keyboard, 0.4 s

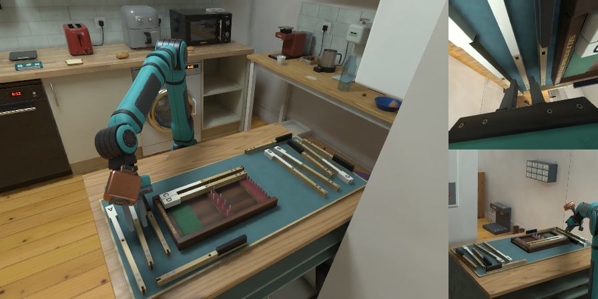R -204 576 497, 27 82 -51, 88 0 47, 24. Camera 1520, 2 55 83, 100 -4 0

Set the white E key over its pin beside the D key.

> d1 f17
